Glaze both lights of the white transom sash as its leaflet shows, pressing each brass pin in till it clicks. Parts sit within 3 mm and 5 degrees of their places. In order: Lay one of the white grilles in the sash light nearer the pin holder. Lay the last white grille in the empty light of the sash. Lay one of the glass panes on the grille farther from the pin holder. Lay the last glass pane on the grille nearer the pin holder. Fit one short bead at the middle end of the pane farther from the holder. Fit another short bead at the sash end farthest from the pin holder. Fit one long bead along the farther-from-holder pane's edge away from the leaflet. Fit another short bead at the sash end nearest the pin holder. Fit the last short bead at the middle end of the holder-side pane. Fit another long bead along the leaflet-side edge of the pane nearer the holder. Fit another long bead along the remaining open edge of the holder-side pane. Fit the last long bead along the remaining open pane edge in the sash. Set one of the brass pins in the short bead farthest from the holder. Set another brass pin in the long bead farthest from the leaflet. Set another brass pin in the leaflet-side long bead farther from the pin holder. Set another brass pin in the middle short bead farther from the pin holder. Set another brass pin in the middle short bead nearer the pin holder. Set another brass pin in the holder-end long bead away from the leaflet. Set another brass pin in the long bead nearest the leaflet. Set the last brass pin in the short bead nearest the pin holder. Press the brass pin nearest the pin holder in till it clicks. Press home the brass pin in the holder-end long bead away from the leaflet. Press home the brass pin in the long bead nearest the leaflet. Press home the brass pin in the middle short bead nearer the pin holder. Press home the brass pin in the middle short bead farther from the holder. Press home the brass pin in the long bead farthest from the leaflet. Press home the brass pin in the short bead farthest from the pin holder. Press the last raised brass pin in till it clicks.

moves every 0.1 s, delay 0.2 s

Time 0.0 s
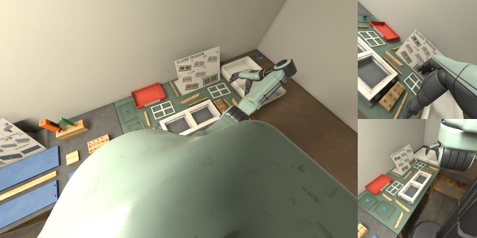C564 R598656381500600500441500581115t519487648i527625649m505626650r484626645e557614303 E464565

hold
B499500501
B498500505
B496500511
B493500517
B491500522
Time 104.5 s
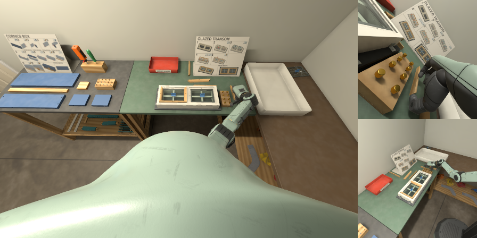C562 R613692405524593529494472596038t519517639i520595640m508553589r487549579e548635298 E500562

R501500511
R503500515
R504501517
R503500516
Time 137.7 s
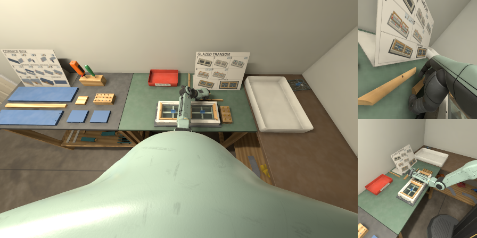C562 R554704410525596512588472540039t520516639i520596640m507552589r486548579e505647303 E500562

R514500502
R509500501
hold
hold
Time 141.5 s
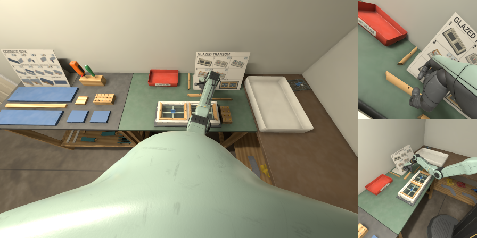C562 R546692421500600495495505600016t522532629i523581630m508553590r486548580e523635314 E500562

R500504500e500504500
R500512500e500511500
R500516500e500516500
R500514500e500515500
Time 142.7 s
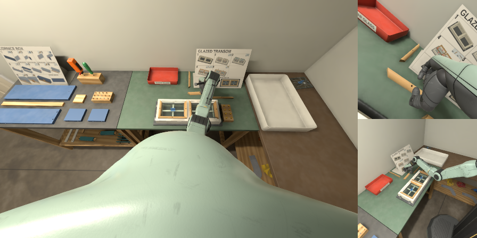C562 R546691421500600495495505600016t522532629i523581630m508553590r486548580e523635313 E500562

R500507500
R500507500
hold
hold
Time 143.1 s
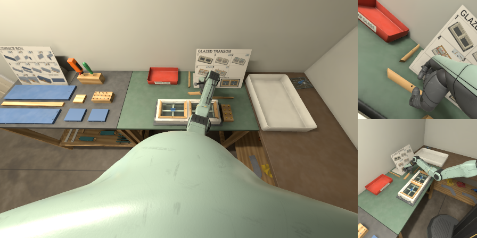C562 R546692422500600495495505600016t522532629i523581630m508553590r486548580e523635314 E500562

hold
R500508500
R500516500499501499500
R500520500
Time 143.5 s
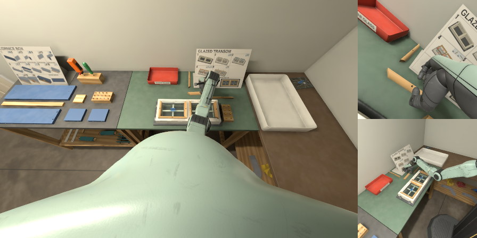C562 R546693422500600495495505600016t522532629i523581630m508553590r486548580e523635314 E500562

R500519500t500502500i500499500
R500516500501500500500t500505500i500495500
R500511500
R500506499i500495500
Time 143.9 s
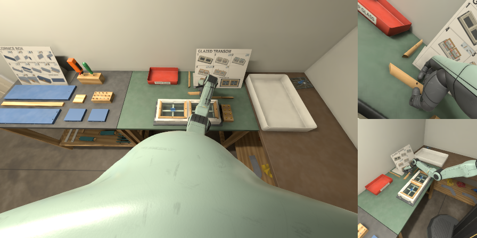C562 R546701422501600494496506600013t522534629i523579630m508553590r486548580e523634314 E500562

Ri501495500
Rt500501500i501495500
Rt500502500i501495500
Rt500503500i500495500
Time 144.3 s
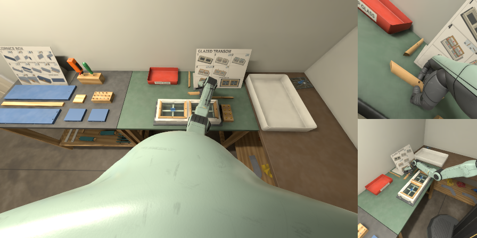C562 R546703421501600495496505600007t522537629i524573631m508553590r486548580e523635314 E500562

Rt500501500i500495500
Rt500500499i500499499m500500499
Rt501503498i501497498m500500496r500500497
Rr500500496
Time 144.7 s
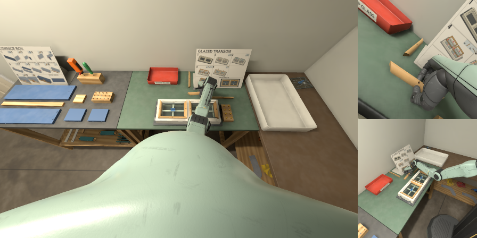C562 R546703422501600495496505600005t522537629i524570631m508553590r486548580e523635314 E500562

Rt501506498i501496498m500500496
Rm500500496r500500497
Rm500500496r500500497
R500499500m500500496r500500497
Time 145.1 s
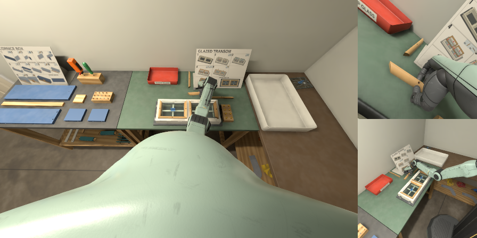C562 R546703421501600495496505600005t522538629i525570630m508553584r486548575e523635314 E500562

R500496500m500500496r500501497
R500492500m500500496r500501497
R500487500
R500483498m500501497r500501497
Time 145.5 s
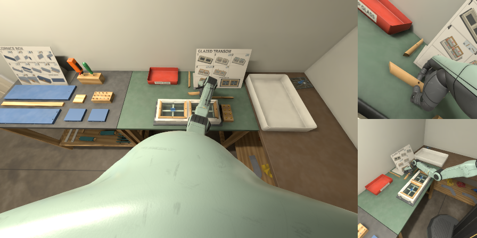C562 R546701421501600495496505600005t522538629i525570630m508553579r486549571e523635314 E500562

R500476490
R501470481500501500500
R501472473500503501500r500502498
R501478466500503501500
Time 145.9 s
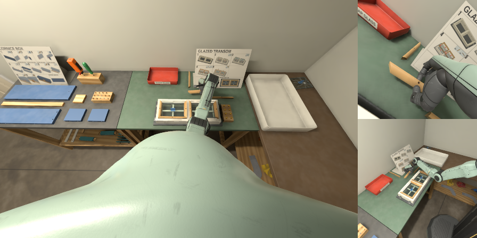C562 R546691417501600496497504600005t522538629i525570630m508554576r486550569e522639309 E500562

R500483462500503500500
R501488458500504500500
R501493456500504501500
R501499465499503501500
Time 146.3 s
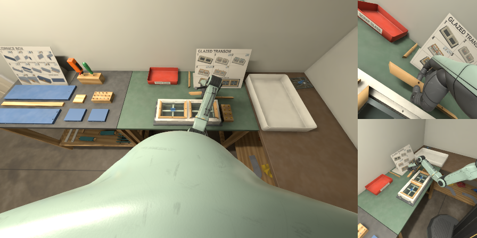C562 R547682398501600498504502600005t522538629i525570630m508554576r486552567e519649296 E500562

R501503477499502501500
R500503489
hold
hold
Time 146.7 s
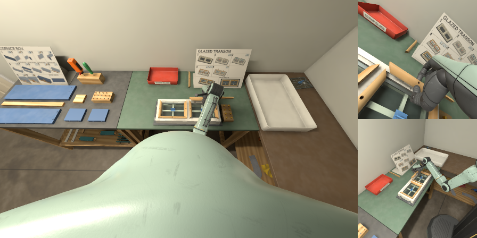C562 R547683390500600498506502600005t522538629i525570630m508554576r486552567e517654287 E500562

R500500500
hold
R501503499499498498500
R501506499498497497500
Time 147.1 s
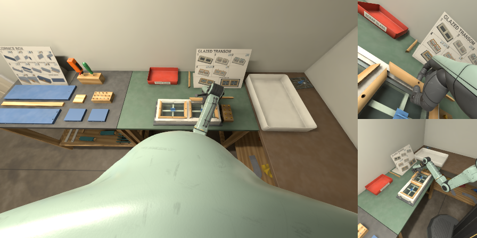C562 R547683390499600497506503600005t522538629i525570630m508554576r486552567e517653287 E500562

R501508499
R501508499
R500507497500500499500
R500504496
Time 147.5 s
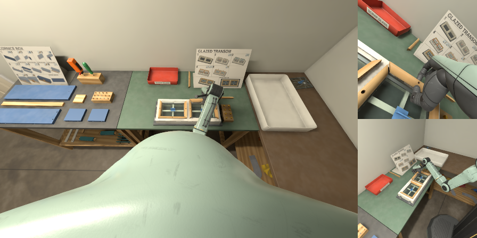C562 R547686389502600495503505600005t522538629i525570630m508554576r486552567e517654287 E500562

R500504497
R500504499
R498503500500501500500
R497501499500502500500
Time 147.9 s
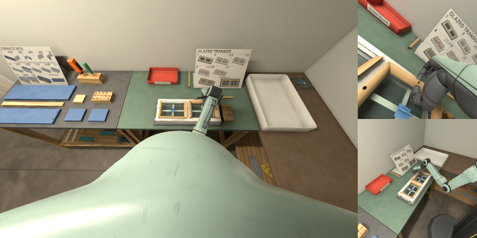C562 R547688388503600495503504600005t522538629i525570630m508554576r486552567e516654285 E500562

R498501499500502501500
R499501499500501503500t500504498i500497499
Rt500501500i500499500
Rt500499500i501500500
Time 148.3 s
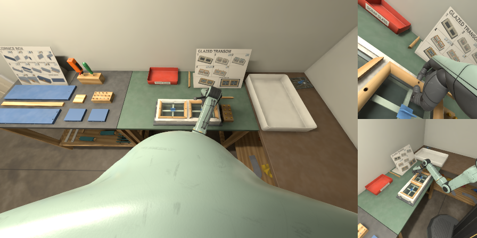C562 R547689388500600495506505600005t522538629i524570631m508554576r486552567e516654285 E500562

Ri500501500
Rt500498500
Rt500498500i499501499
Rt500496500i500503499
Rt500496500i499507499m500499504r500498504
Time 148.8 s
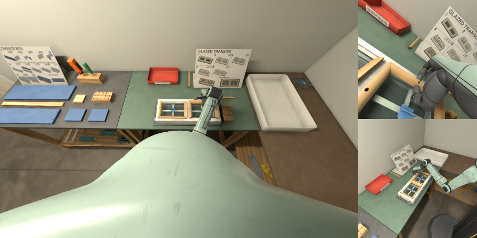C562 R546689388500600495506505600007t522537629i524572631m508554576r486552567e516654285 E500562

R500500500t500498500i499506500m500499508r500498506
Rm500498509r500499506
R500500501t500501500m500500507r500499507
R500500503m500500505r500499506
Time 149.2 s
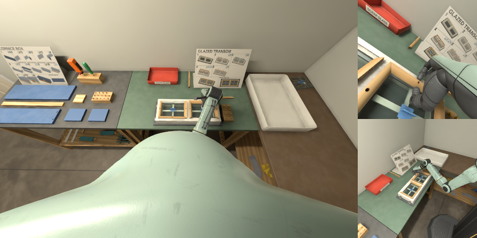C562 R546689388500600495506505600013t522533629i523578630m508552582r486550572e516655285 E500562

R500499505m500501504r500498505
R501499505
R501499505
Rr500500501
